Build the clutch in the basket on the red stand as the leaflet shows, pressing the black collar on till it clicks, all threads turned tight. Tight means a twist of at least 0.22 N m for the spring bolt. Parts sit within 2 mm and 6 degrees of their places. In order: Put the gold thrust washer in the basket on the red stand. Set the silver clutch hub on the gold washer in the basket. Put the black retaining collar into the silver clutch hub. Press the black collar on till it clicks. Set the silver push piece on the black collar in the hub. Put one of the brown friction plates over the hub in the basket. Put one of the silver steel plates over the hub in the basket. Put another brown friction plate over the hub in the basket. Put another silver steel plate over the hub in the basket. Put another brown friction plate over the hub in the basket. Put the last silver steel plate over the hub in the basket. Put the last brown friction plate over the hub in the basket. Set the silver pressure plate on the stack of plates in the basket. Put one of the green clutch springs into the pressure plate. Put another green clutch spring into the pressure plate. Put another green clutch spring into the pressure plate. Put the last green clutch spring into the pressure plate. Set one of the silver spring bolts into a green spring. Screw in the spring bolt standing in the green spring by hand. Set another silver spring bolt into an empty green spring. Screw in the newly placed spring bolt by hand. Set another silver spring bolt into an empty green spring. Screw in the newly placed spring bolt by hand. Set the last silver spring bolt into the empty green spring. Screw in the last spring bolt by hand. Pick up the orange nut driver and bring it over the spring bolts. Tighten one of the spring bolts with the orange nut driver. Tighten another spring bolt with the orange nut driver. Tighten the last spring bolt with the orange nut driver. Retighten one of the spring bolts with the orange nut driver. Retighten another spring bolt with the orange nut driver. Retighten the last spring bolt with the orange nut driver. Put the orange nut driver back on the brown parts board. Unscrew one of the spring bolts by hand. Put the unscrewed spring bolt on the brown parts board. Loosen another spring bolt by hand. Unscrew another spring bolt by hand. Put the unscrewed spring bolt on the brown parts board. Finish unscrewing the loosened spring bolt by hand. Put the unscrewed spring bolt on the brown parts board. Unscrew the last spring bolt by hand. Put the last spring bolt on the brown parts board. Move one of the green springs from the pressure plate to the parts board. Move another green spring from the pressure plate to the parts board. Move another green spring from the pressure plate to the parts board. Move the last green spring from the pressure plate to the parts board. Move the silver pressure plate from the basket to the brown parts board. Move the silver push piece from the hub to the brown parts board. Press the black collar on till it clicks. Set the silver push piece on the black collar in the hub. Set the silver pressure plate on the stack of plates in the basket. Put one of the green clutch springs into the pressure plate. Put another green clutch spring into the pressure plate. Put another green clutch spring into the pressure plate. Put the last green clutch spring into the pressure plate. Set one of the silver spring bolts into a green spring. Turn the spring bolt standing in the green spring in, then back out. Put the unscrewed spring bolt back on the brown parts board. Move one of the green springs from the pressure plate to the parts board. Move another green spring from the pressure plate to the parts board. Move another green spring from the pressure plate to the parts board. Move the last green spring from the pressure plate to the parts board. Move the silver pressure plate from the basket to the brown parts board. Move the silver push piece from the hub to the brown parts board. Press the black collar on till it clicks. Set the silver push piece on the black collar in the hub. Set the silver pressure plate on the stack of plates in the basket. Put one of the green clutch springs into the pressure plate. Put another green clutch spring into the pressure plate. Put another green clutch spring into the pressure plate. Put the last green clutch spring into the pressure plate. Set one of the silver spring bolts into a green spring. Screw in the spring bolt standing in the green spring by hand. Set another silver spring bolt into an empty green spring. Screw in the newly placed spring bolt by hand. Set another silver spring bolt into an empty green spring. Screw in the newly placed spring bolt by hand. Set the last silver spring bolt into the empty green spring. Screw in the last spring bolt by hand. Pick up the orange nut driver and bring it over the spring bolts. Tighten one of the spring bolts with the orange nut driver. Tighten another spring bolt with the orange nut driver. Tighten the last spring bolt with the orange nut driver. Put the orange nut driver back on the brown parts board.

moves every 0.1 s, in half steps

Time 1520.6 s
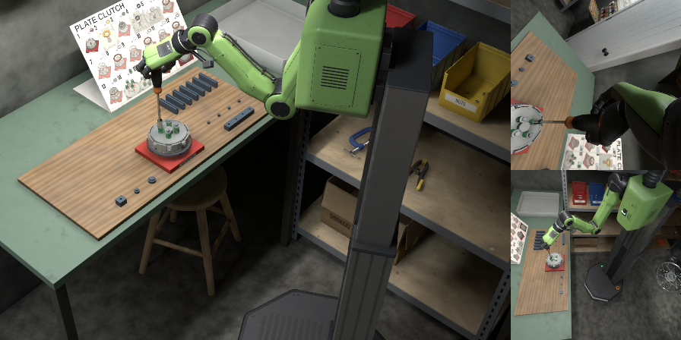C543 R444783656478582553408500462029t515523624i524568625m506568625r490541566e532786633

Rt500504500i500495500m500495500
Rt499500500i499500500m500495500
Ri500501500m500495500
Rt500508498i500496499m500497499
Rt502522494i499489497m500493496r500500498
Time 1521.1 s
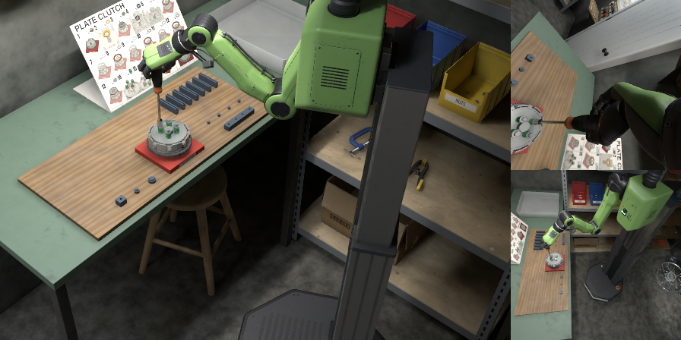C543 R444783656478582553408500462025t515524624i524565625m506563626r490541566e532786633

Rt502523494m499493496r500500497
Rt502524493i498489497m499490496
Rt502524492i498488496m499489495r500500497
Rr500500497
hold
Rr500500497
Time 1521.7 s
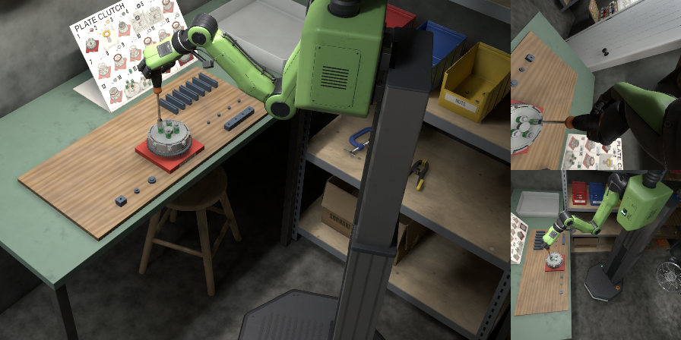C543 R444783656478582553408500461022t515527624i523565625m506563625r490541560e532787633

hold
R500498500498502498500
R500498500496504498500i499487496r500501498
R498498502490510497500
R498498502486516495500
R496498502482518493500r500501499
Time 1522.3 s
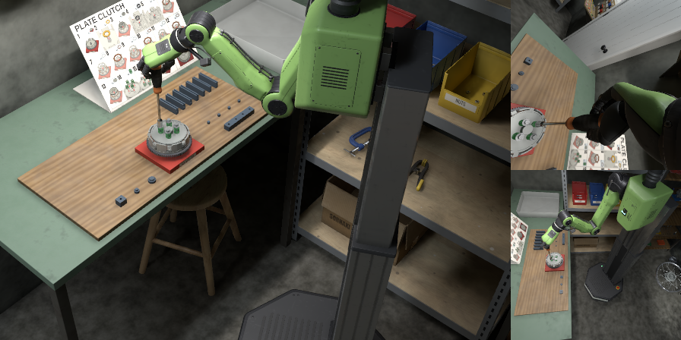C543 R444783656483586548405500467022t515526624i524565625m506563625r490542557e530785634

R498498502480520493500
R498498502480522495500
R498498502480524497500
R498498502484520497500
R498498500488514499500
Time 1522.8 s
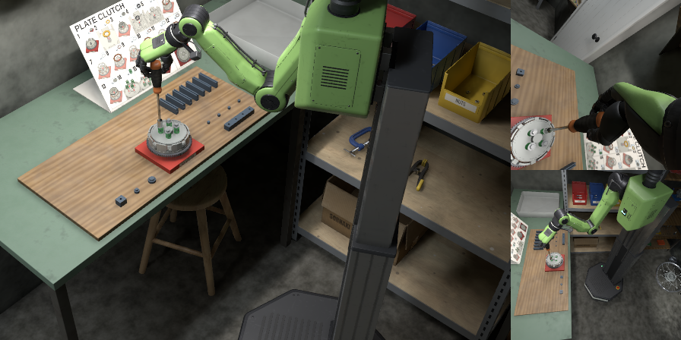C543 R444783657495593535401500486022t514526624i524564625m506563624r490542556e525783637

R500498500492510498500t504524492m500491496r500501499
R500498498494508498500
R500498498494508498500
R498498498494508500500
R498498498494508500500
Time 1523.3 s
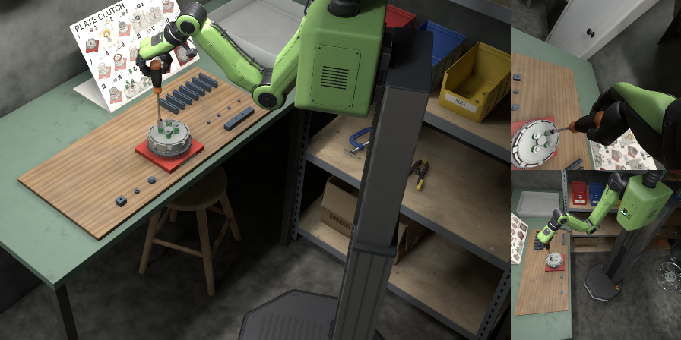C543 R444783657498595530400500494022t515526624i524565625m506563624r490543555e524782638

R500498498494508500500
R500498498494508500500
R500498498494508500500
R500498498494508500500
R500498498494508500500
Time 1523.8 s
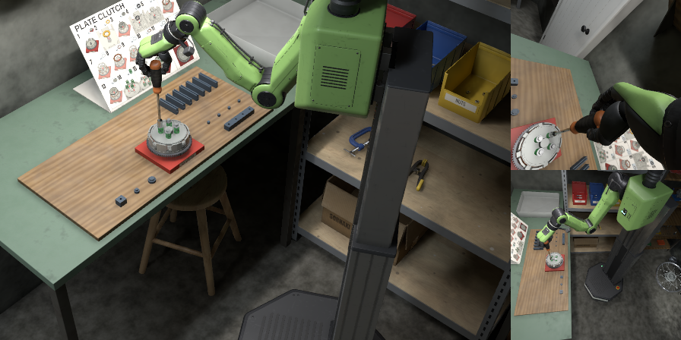C543 R444783657500597525400500500022t515526624i524565625m506563624r490543555e523782638

R498498500490512501500
R498498500486518501500
R500498500486520501500t504524493i497487496m500491498
R500498498490516501500
R500498498492510500500
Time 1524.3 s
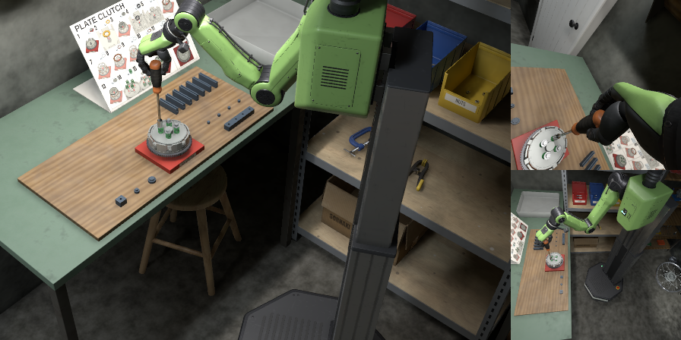C543 R444783657502599516401500514022t515527624i524565625m507563624r490543555e522781640

R498500498494508500500
R498500498494508500500
R500500498494510500500
R500500498494508502500
R500500498494508502500
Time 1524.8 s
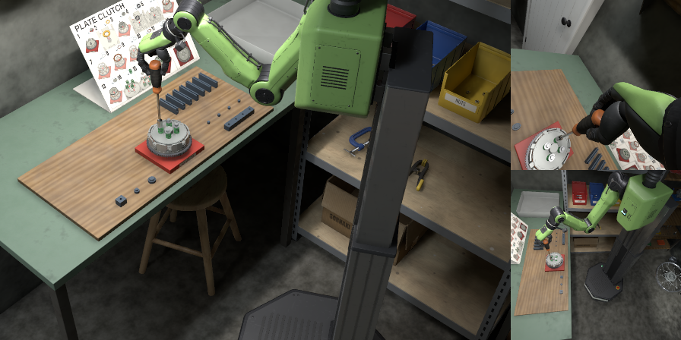C543 R444783657503599511402500521022t515527624i523565626m507563625r490543555e522781640

R500500498494508502500
R500500498494508500500
R500500498494510500500
R500500498494510502500
R500500498492512502500
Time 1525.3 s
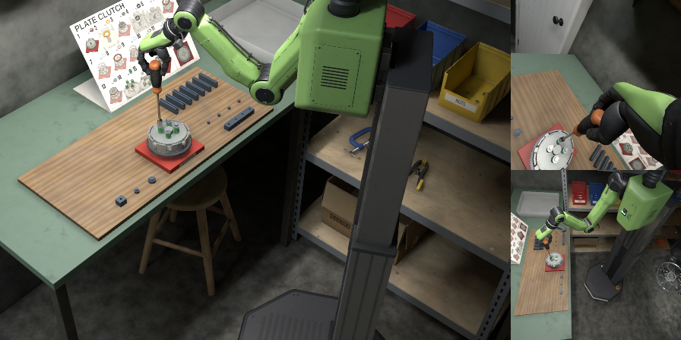C543 R444783657502600506404500529022t515527624i523565626m507563625r490543555e522781641

R500500500488518505500
R500500500486524505500
R500500500484526507500
R500500500484526507500
R500500500484526509500
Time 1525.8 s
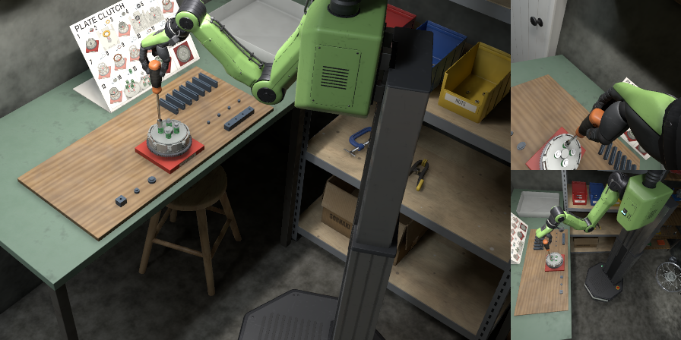C543 R444783657497600495412500547022t515526624i523565626m507563625r490543555e523781642

R500500500484524509500
R502500500487524511500
R502500500487524511500
R502500500485524513500
R502500500485524513500
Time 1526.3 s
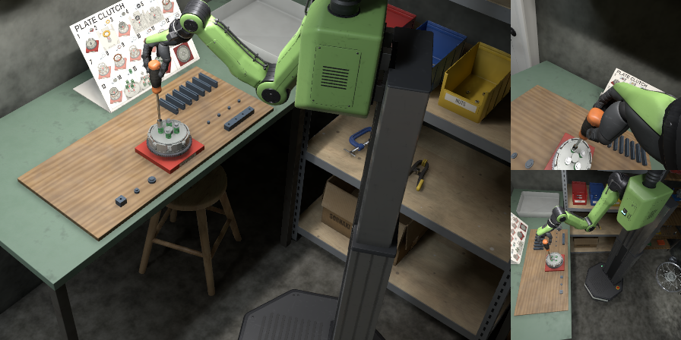C543 R444783657486598484424500565022t515526624i523565626m507563625r490543555e527783643

R502500500485524513500
R502502500487522515500
R502502498487520517500
R504502498489518515500
R502500498491514511500
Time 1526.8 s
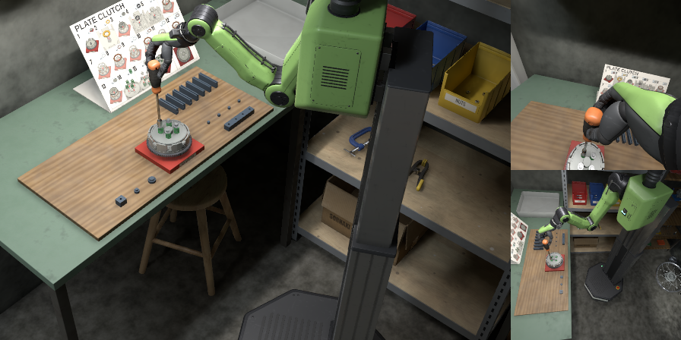C543 R445783658470592476438500578022t515526624i523565626m507563624r490543555e533785644

R500500498494508506500
hold
Rt504524492i498486495m499492498
hold
R500500498
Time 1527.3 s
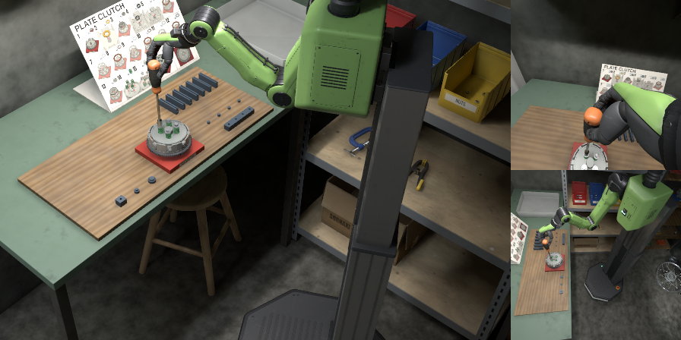C543 R444783658467591475440500580022t515526624i523565625m506563625r490543555e534785644

hold
hold
R498500496
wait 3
Rt502512497i500493498m500496499
Rt499500500i500499500m500499500
Rt500499500i500502500m500501500
Rt500498500i499503500m500503500
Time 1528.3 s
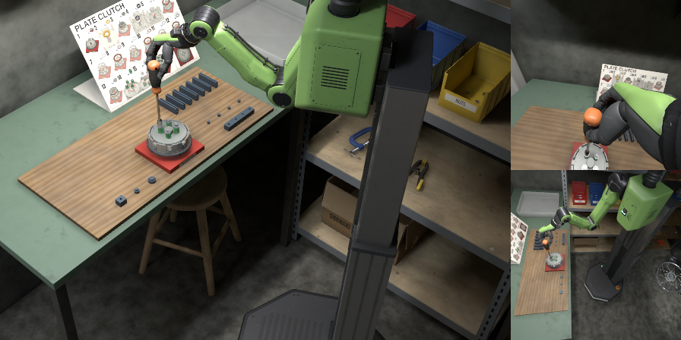C543 R444783657467591475440500580026t515524625i523566626m506564625r490543555e534785643

Rt500497500i499504500m500504500
Rt500493500i500507500m500510500r500499503
Rt500489500i501513500m500515501r500499505
Rr500499505
Rt500495500m500507500r500499505
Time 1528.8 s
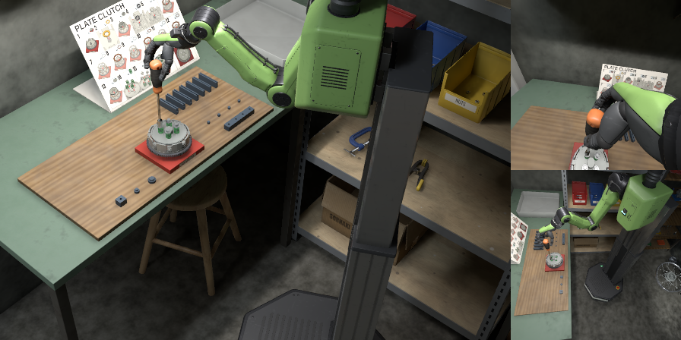C543 R444783657467591475440500580051t515513625i523580626m506579626r490542560e534785643

Rr500499505
Rr500499504
Rr500499503
R500500500502498500500t500501500
R500500498504496496500
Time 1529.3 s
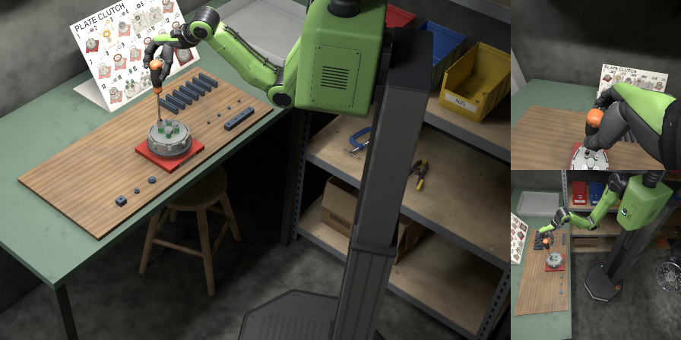C543 R444783657467591475439500580053t515513625i523581626m506580625r490540566e534785643

R498500498508490492500
R496498498511484487500
R496498498515478483500
R496498496517474481500
R496498496517472483500
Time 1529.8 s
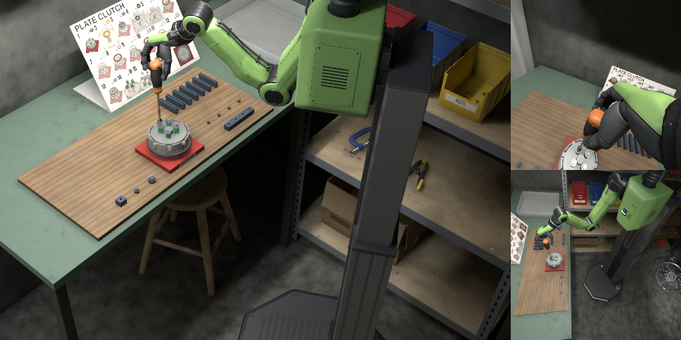C543 R444783657484597482426500567052t515513625i523581626m506580625r490540566e528783643

R496498496517470485500
R498498498519470487500
R498498498519468487500
R498498496519468489500
R498500494518468491500
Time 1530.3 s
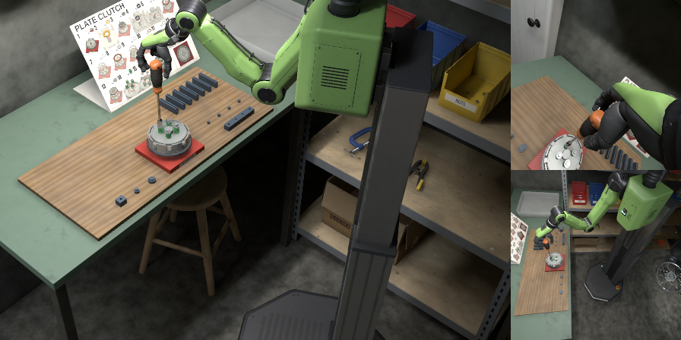C543 R444783657498600496410500545052t515513625i523581626m506580625r490540566e523781642

R498500494518468491500
R498500496520468493500
R498500496520468495500
R500500496520468495500
R500500496520468495500
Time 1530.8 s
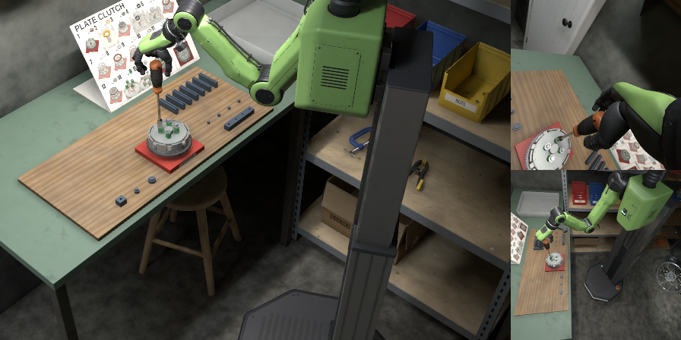C543 R444783657503599514401500517052t515513625i523581626m506580625r490540566e522781640

R500500496520468497500
R502502494520468499500
R502500494522470501500
R502500496522470501500
R502502496522470503500
